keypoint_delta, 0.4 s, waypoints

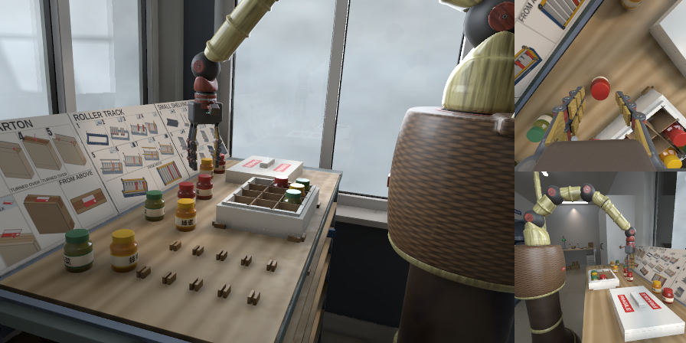R -145 267 1097, 1 100 0, 89 -1 46, 60. Base. Camera 395, 1 26 97, 100 -6 0

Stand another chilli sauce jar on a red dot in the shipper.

R500531500506501504492501496 B500500500
